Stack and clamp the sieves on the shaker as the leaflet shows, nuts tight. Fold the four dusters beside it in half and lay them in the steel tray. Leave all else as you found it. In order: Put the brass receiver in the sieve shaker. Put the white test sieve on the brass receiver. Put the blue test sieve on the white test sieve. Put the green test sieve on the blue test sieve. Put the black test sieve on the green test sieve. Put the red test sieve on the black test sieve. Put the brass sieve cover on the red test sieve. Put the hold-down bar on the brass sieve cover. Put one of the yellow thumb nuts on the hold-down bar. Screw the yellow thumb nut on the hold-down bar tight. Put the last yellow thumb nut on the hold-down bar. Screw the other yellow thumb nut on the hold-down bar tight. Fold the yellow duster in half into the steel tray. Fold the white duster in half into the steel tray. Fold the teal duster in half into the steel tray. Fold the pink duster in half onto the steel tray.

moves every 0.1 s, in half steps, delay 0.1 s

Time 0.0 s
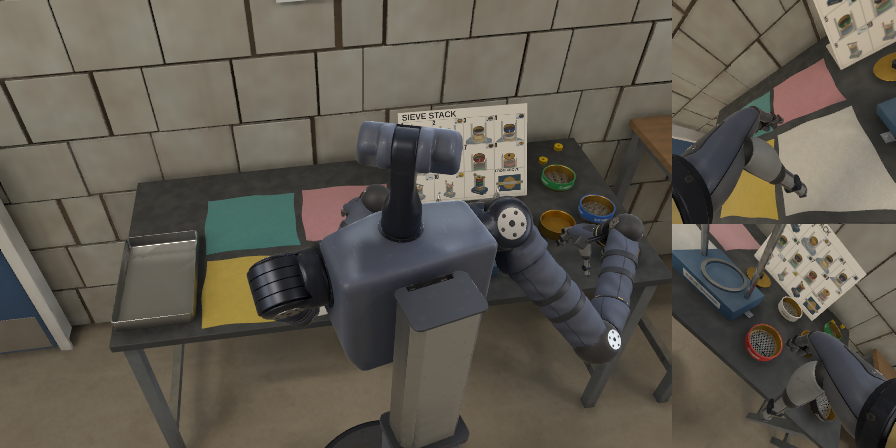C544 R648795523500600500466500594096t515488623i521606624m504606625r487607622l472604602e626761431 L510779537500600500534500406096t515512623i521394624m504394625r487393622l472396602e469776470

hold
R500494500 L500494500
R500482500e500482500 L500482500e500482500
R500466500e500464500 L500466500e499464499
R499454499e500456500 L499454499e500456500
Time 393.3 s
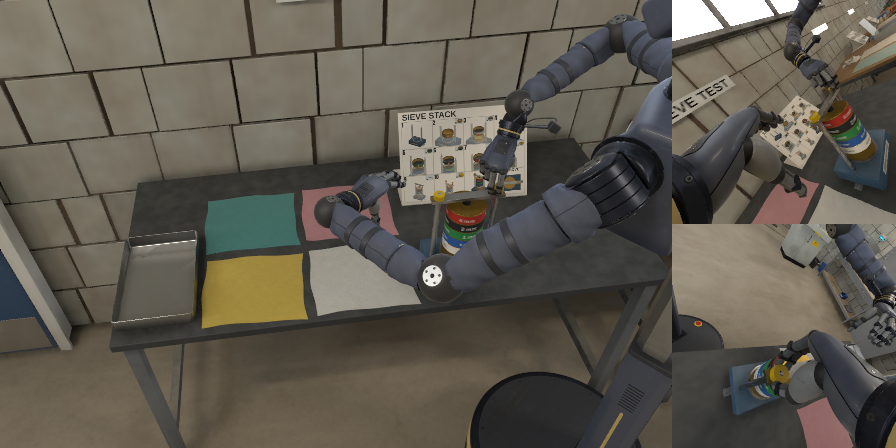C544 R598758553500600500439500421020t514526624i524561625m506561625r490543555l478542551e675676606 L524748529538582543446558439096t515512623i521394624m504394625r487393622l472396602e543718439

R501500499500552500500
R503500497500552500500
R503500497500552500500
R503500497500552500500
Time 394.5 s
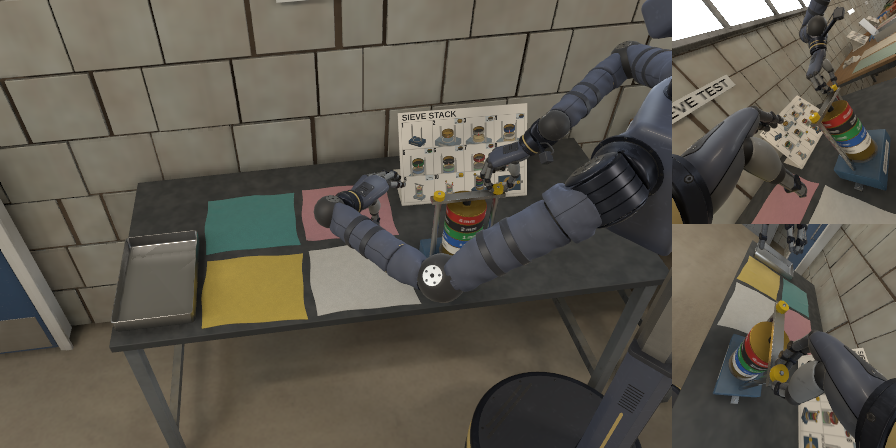C544 R598758554500600499404500529021t514526624i524562626m506561625r490543555l478542551e681697602 L524748529538582543446557439096t515512623i521394624m504394625r487393622l472396602e543718439

R502500496501546499500
R500500497501540499500
R502500496500532500500
R502500496500522500500e478512490
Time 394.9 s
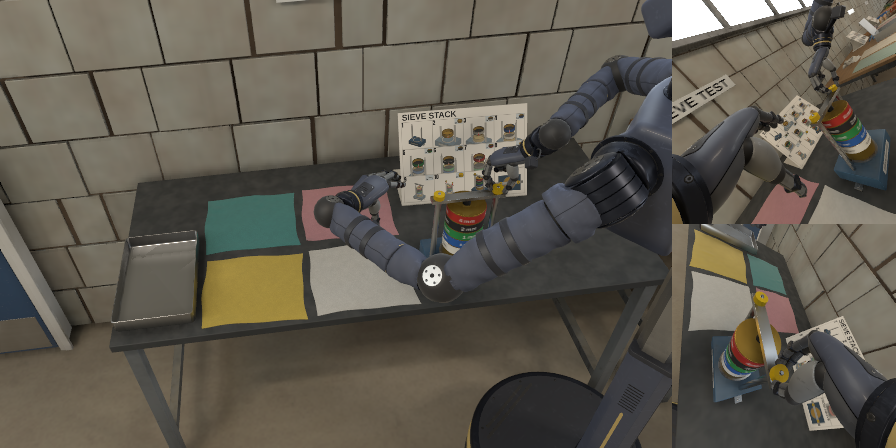C544 R599758554499600499418500557020t516526624i524562626m506561625r490543555l478542551e676703598 L524748529538582543446557439096t515512623i521394624m504394625r487393622l472396602e543718439

R499500496501510499500
Rt503520494i498487496m500491496
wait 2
Rt502514496i498491497m500494497
R500500494500500500500t501504499i499498499m500498499
Rt500499500i500501500m500501500
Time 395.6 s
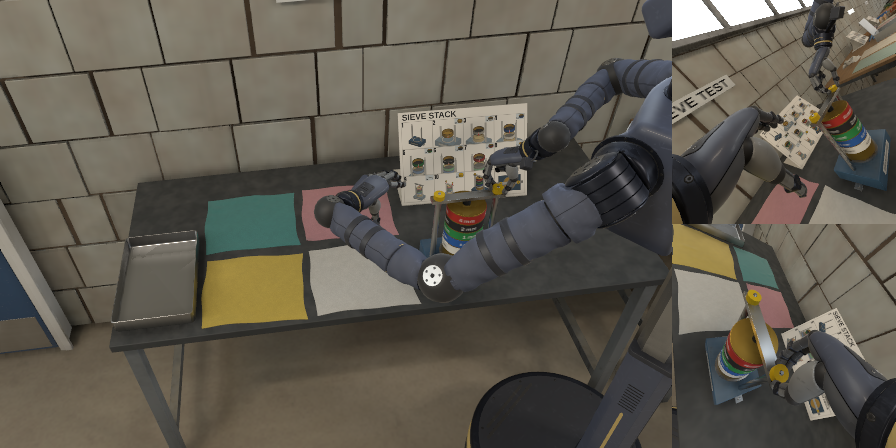C544 R599758554499600500421500561023t516525624i524563626m506562625r490543555l478542551e675704598 L524748529538582543446557439096t515512623i521394624m504394625r487393622l472396602e543718439

Rt500498500i500502500m500502500
Rt500497500i500503500m500503500
Rt501496500i500505500m500505500
R499500499t500490500i500514499m500515499r500499502l500500503
Rt500493500i500512499m500516499r500498506l501498505
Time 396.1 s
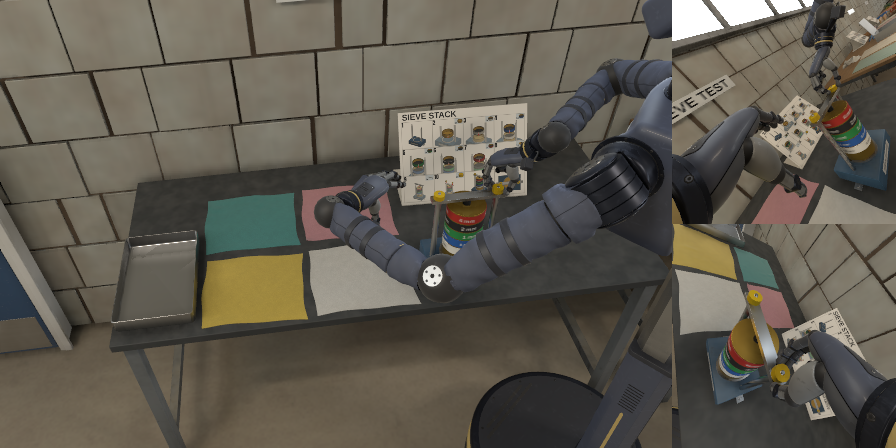C544 R599758554500600500420500560034t516520624i524570626m506569625r490543556l478542551e674704598 L524748529538582543446558439096t515512623i521394624m504394625r487393622l472396602e543718439

Rt499496500i500508500m501511500r500498504l501497505
Rm501502500r500498506l501498504
Rr500499505l500500503
R504498499m500498500l500500502
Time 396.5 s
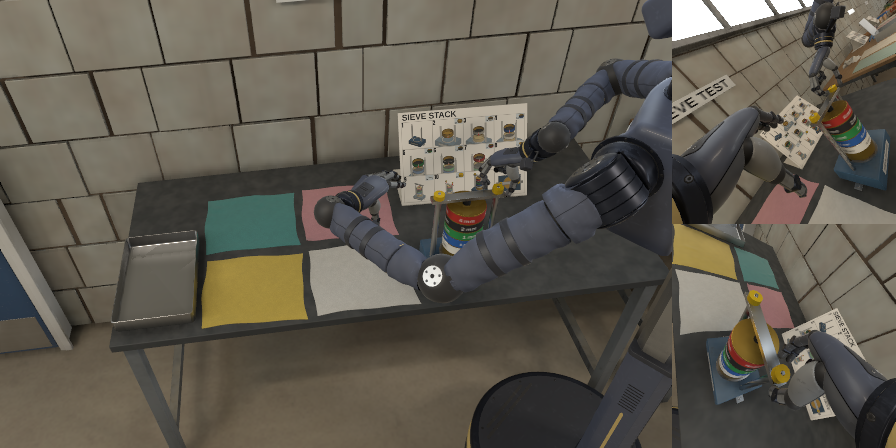C544 R598758554500600500420500560047t515516624i524578626m507578625r490540563l479539557e674704598 L524748529538582543446558439096t515512623i521394624m504394625r487393622l472396602e543718439

R506498497500498500500l500500502
R504500499500486500500r500500502
R501500499500472500500
R501500499500458500500r500500501
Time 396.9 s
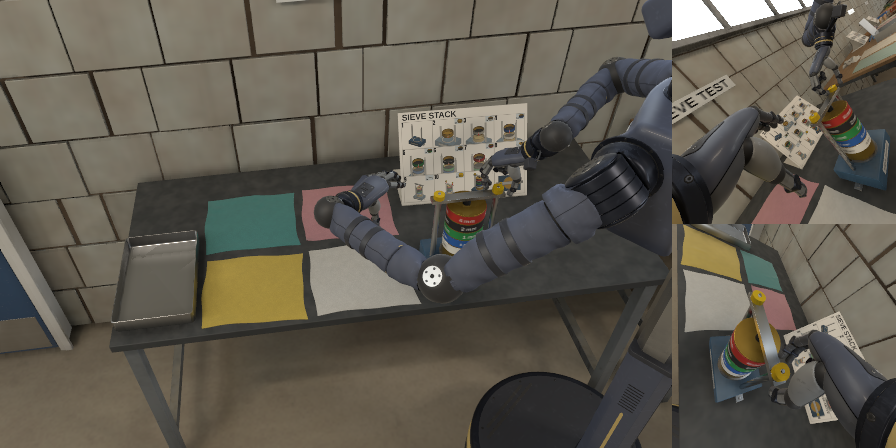C544 R599758553500600500414500552047t515516624i524578626m506578625r490540566l478539559e677702599 L524748529538582543446558439096t515512623i521394624m504394625r487393622l472396602e543718439

R501500501500446500500
R501500501500436500500e536450522
R500500500500430500500
R500500500497426500500
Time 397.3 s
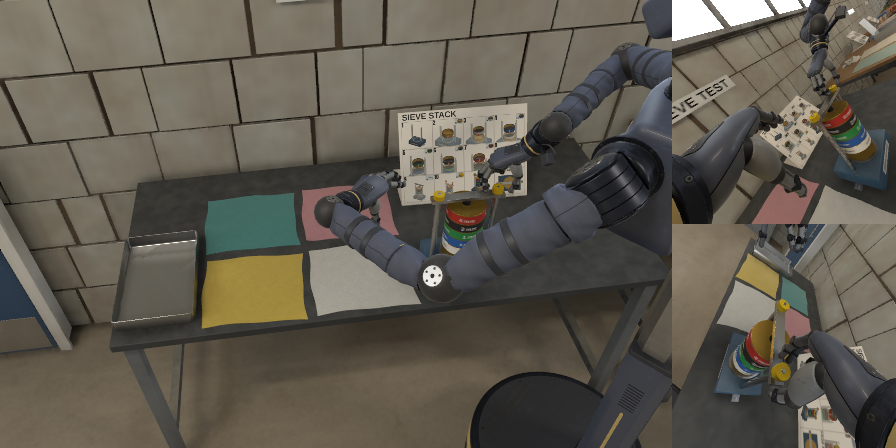C544 R599758553500600501400500507047t515516624i524578626m506578625r490540566l478539559e684692603 L524748529538582543446558439096t515512623i521394624m504394625r487393622l472396602e543718439

R500498500497424500500
R500498500499428501500e481428515
R500498500500432500500
R499498501500440500500
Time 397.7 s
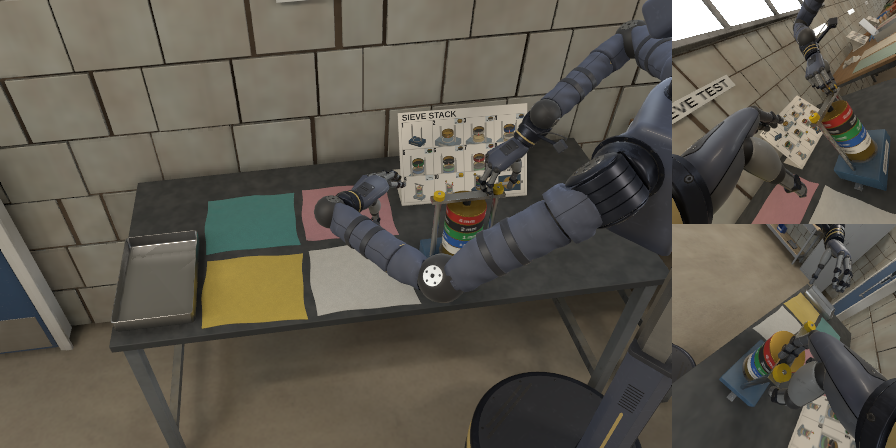C544 R600758553500600500409500459047t515516624i524578626m506578625r490540566l478539559e683682606 L524748529538582543446557439096t515512623i521394624m504394625r487393622l472396602e543718439

R499500501500448500500e457446501
R499500501500450500500e480492499
R499500501500442500500e500542497
R503500500499434499500
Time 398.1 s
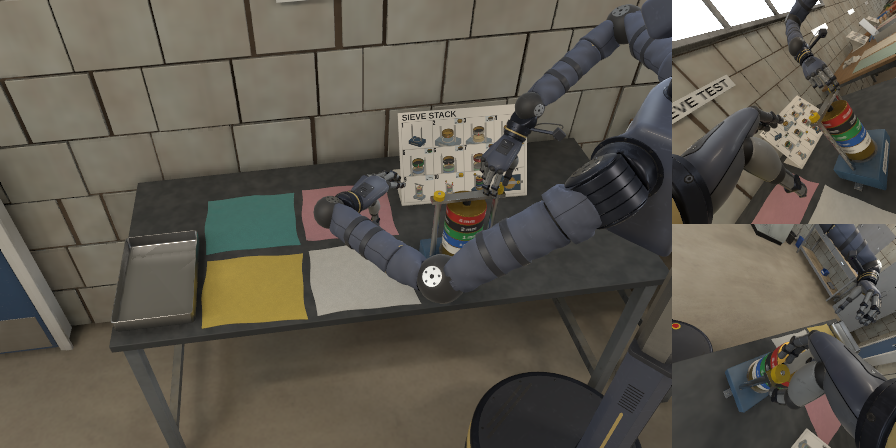C544 R599758553500600501433501426047t515516624i524578626m506578625r490540566l478539559e675672606 L524748529538582543446558439096t515512623i521394624m504394625r487393622l472396602e543718439

R503498500497430500500
R499500499499426501500
R497500497500424500500
R499500499500426500500e437508484
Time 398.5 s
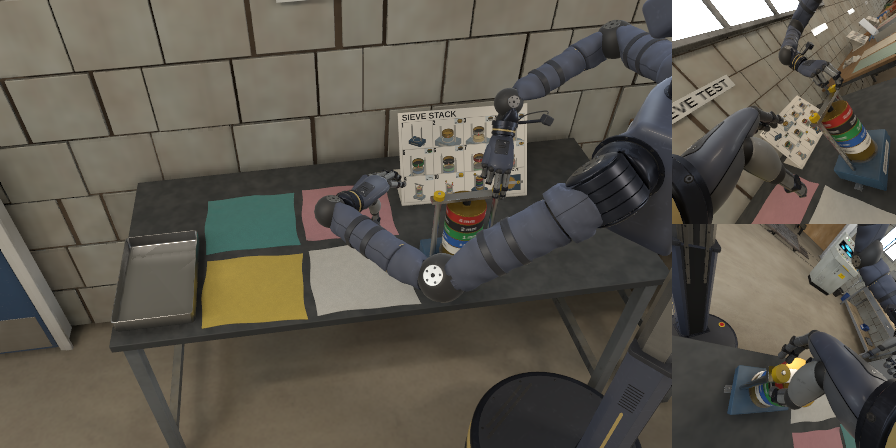C544 R599758553500600500488500401047t515516624i524578626m506578625r490540566l478539559e667682604 L524748529538582543446557439096t515512623i521394624m504394625r487393622l472396602e543718439

R500500500500426500500
R500500500500426500500
R501500499500434500500
R500500500501444499500e450494480
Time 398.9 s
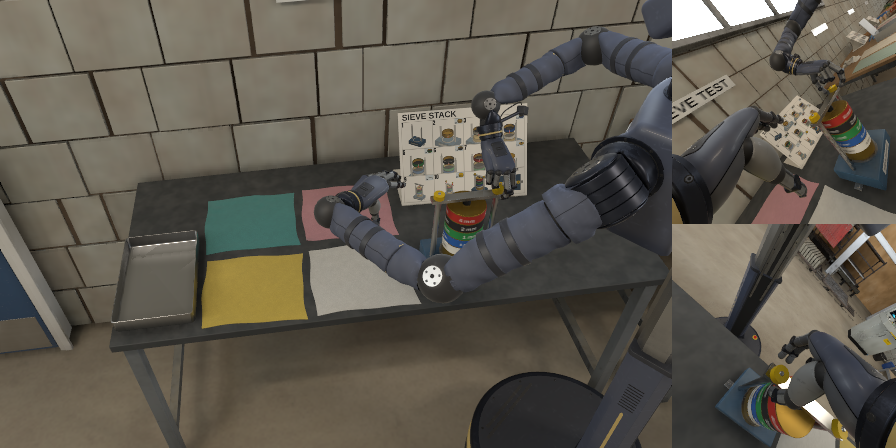C544 R599758553500600499541499409047t515516624i524578626m506578625r490540566l478539559e654683599 L524748529538582543446557439096t515512623i521394624m504394625r487393622l472396602e543718439

R500500500503458500500
R500500500503474500500
R501500501500486500500
hold
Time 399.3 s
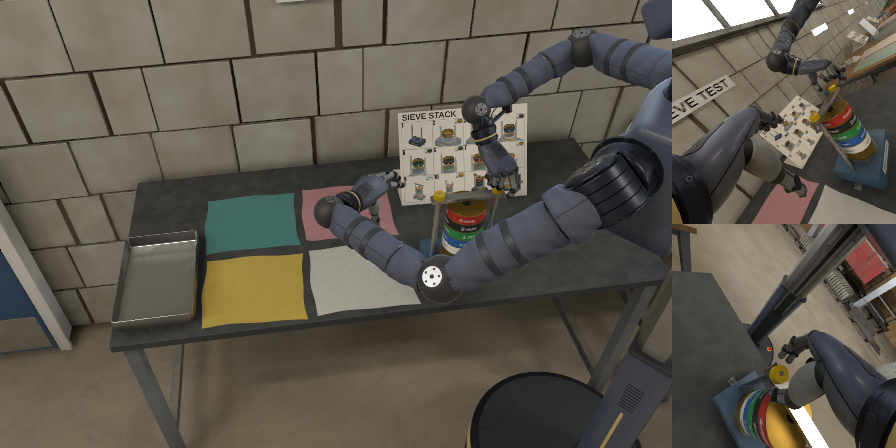C544 R599758553500600500561500420047t515516624i524578626m506578625r490540566l478539559e649682597 L524748529538582543446558439096t515512623i521394624m504394625r487393622l472396602e543718439

hold
hold
Rt500501500i500498499m500499500
Rt500505500i500494499m500496500
Ri500495500
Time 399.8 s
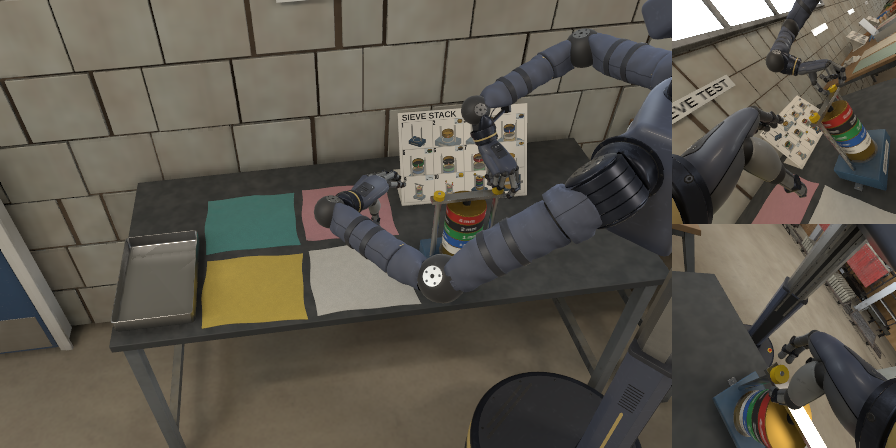C544 R599758553500600500561500421045t515516624i524577625m506577625r490540566l478539559e649682597 L524748529538582543446558439096t515512623i521394624m504394625r487393622l472396602e543718439

Ri500496500m500496500
R500500500t500504500i500496500m500496500
Rt500504500i500495500m500496500
Rm500496500
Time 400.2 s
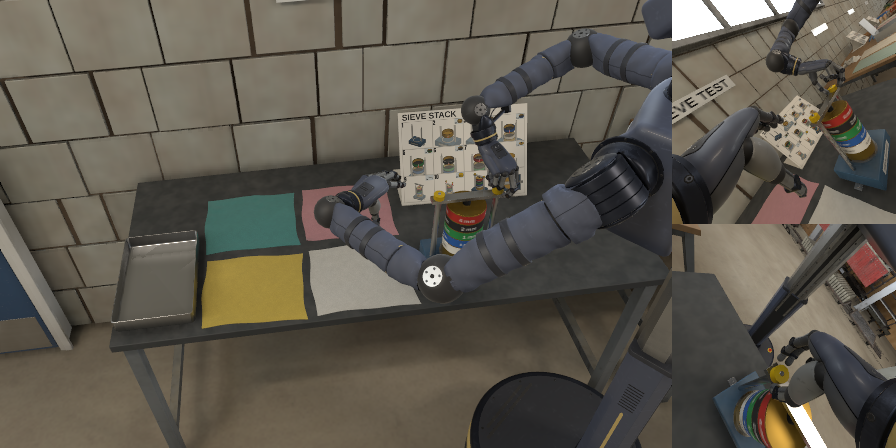C544 R599758553500600500561500421034t515522624i524571625m506572625r490540566l478539559e649682597 L524748529538582543446558439096t515512623i521394624m504394625r487393622l472396602e543718439

Rt500504500i500496500m500496500
Rt500499500i500496500m500496500
Ri500496500m500496500
Ri500496500m500496500
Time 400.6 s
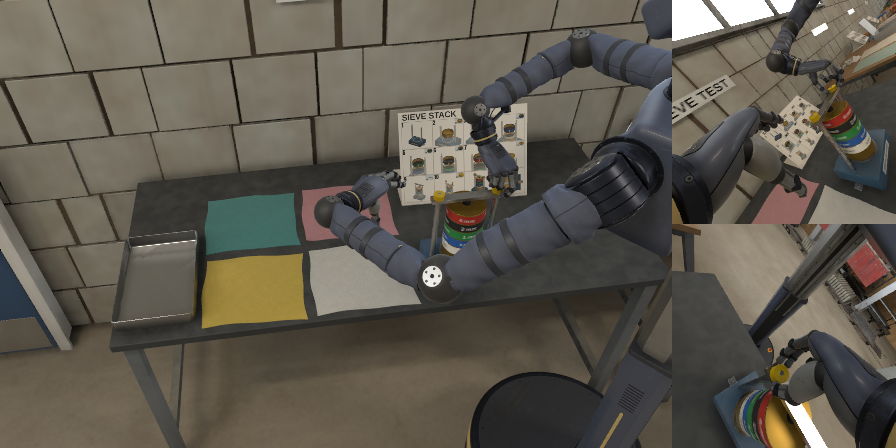C544 R599758553500600500561500421028t515523624i524565625m506567625r490540566l478539559e649682597 L524748529538582543446558439096t515512623i521394624m504394625r487393622l472396602e543718439

Ri500496500m500496500
Ri500496500m500496500
Ri500498500m500496500
Ri500501500m500498500
Rt500508499i499497499m500498499r500500499
Rt501515497i499493498m500495498r500500497l501500498
Rt501516497
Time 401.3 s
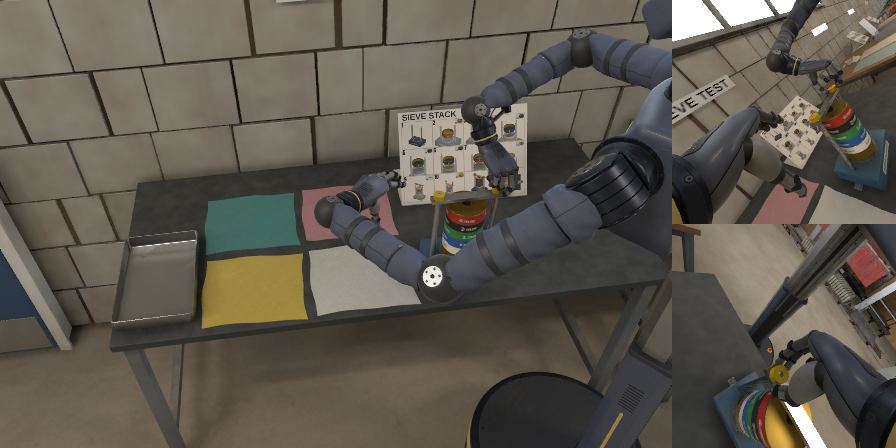C544 R599758553500600500561500421024t515523624i524562625m506562625r490540566l478539559e649682597 L524748529538582543446558439096t515512623i521394624m504394625r487393622l472396602e543718439

Ri499492498m499493497r500500497l501501497
Ri498492498m499492497r500500497
Rr500500497l500500498
Rm500493497r500500497l500500498
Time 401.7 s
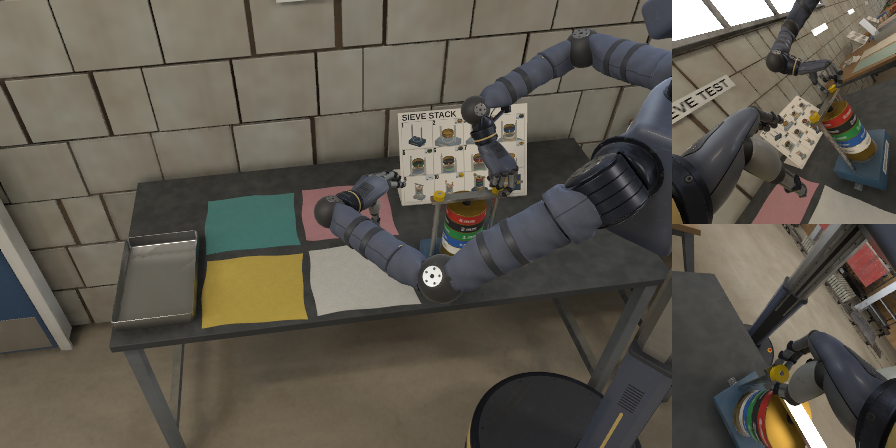C544 R599758553500600500561500421021t515525624i524561626m506562625r490540562l479540556e649682597 L524748529538582543446558439096t515512623i521394624m504394625r487393622l472396602e543718439

hold
Rr500500497l500501498
R500500500500506500500
R500500500500516500500
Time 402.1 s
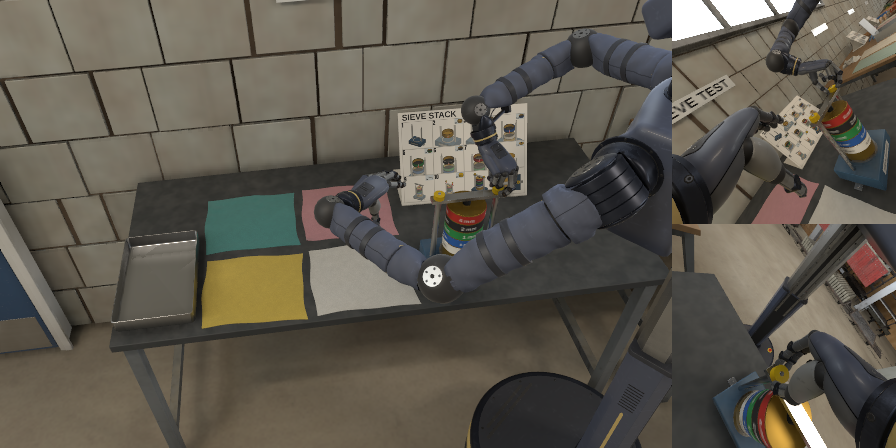C544 R599758553500600500560500420021t515525624i524561626m506562625r490540559l479541553e649682597 L524748529538582543446558439096t515512623i521394624m504394625r487393622l472396602e543718439

R500500500500526500500r500501498l500501498
R499500499500534500500
R499500499500542500500e532494514
R499500499500548500500r499501499
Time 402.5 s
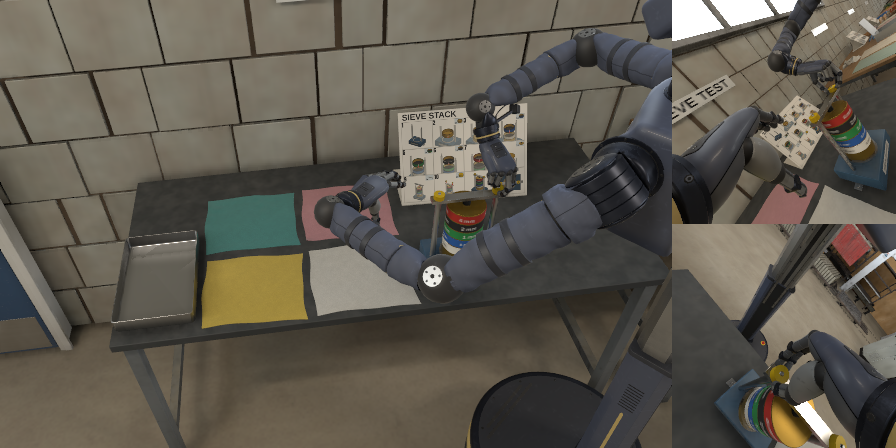C544 R599758553500600500538500407021t515525624i524561626m506562625r490541557l478542552e655682600 L524748529538582543446558439096t515512623i521394624m504394625r487393622l472396602e543718439

R499500499500552500500t501515496l500500499
R500500500500552500500i499492497r499502499
R500500500500552500500
R500500500500552500500e540492512
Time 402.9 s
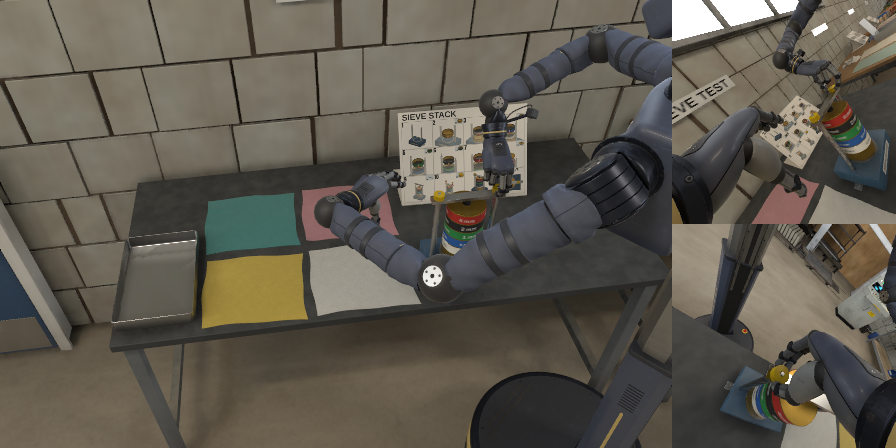C544 R599758553501600500499500400021t514525624i524560625m506562625r490543556l478542551e664682603 L524748529538582543446558439096t515512623i521394624m504394625r487393622l472396602e543718439

R499500501499552501500
R499500501500552503500
R500500500500552500500
R499500501500552500500e525478507
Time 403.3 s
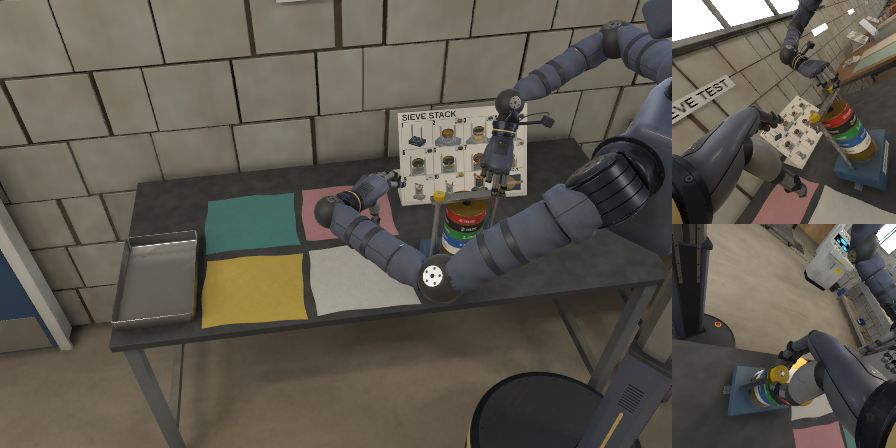C544 R599758553500600500460500408021t513525624i524560625m506562625r490543556l478542551e673680605 L524748529538582543446558439096t515512623i521394624m504394625r487393622l472396602e543718439

R499500501500554500500t504516496m500492497
R499500501500554500500t504517496
R501500501500552500500t504518495i498491497m499491496
R501500501500552500500
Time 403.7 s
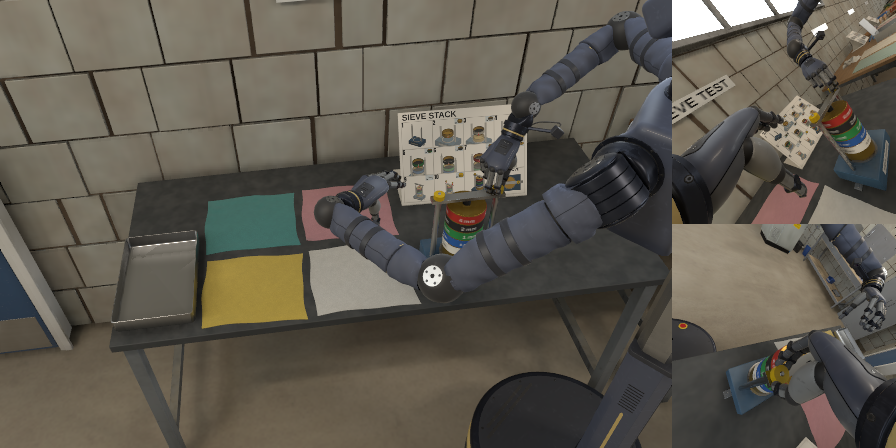C544 R599758553500600500427500432021t515525624i524561625m506562625r490543556l478542551e676675606 L524748529538582543446558439096t515512623i521394624m504394625r487393622l472396602e543718440

R501500499500552500500t503518495i498490497m499490496
R501500499500552500500t503519495
R500500500500554500500
R501500501500554500500
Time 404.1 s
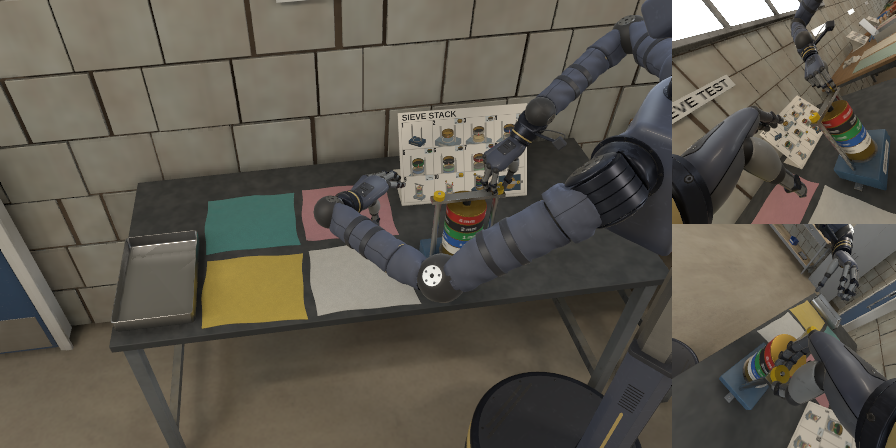C544 R598758553500600500406500465021t514525624i524560625m506562625r490543556l478542551e682682606 L524748529538582543446558439096t515512623i521394624m504394625r487393622l472396602e543718440

R501500501501554499500
R500500500501554499500
R500500500500554500500e495542488
R501500501500554500500
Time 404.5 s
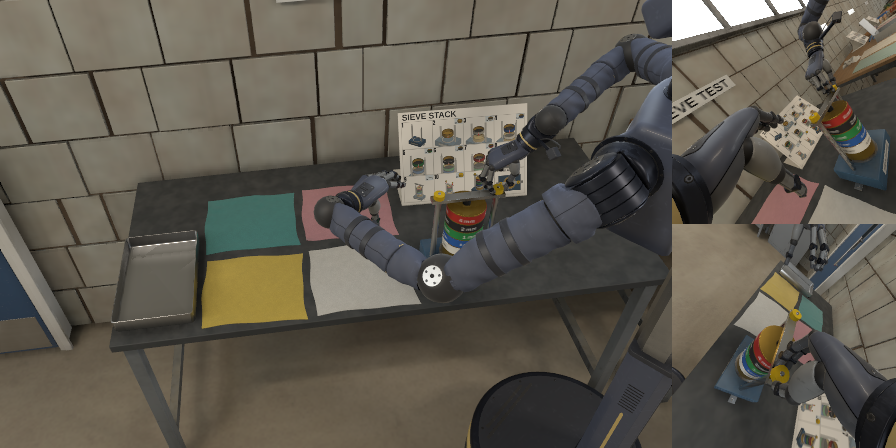C544 R598758554500600500400500505021t515526624i524561625m506562625r490543556l478542551e684692603 L524748529538582543446558439096t515512623i521394624m504394625r487393622l472396602e543718439

R501500501501552499500
R501500499501552499500
R501500499501550499500e468532486
R503500500499544499500
